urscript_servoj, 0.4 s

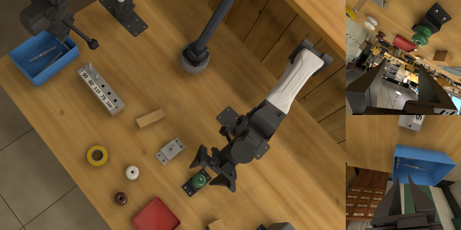R joints 6 -4 105 77 107 72, 309 -287 131, 7 -29 -95, 92 38 -5, 22. L joints -8 -51 148 31 82 14, 292 299 120, 79 -2 -61, -18 94 -27, 75. Camera 561 275 1150, -30 -15 -94, -71 69 12
servoj([0.0967, -0.0779, 1.8391, 1.3365, 1.8732, 1.2609]) # right
rq_move(180) # right
servoj([-0.1418, -0.8854, 2.5774, 0.5424, 1.4338, 0.2474]) # left
rq_move(0) # left

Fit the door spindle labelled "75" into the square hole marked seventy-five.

servoj([-0.0288, 0.0067, 1.8065, 1.3755, 1.8501, 1.4068]) # right
